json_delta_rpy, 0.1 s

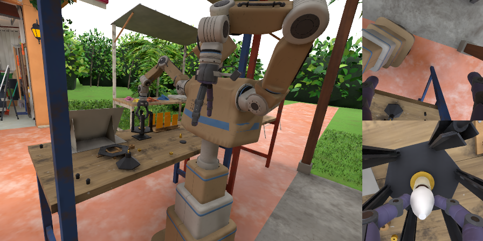R 173 -652 169, 0 0 -100, -100 1 0, 29, tips 0 -24 145, 0 22 146. L 315 284 410, 0 0 -100, 82 57 0, 126, tips 0 75 146, 0 -74 147. Base. Camera 640 673 515, -52 -82 -24, -85 52 9

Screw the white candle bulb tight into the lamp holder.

{"right": {"position": {"x": 0.2, "y": 0.4, "z": -0.1}, "rotation": {"roll": 0.0, "pitch": 0.0, "yaw": -12.3}, "grip": 0.12}}
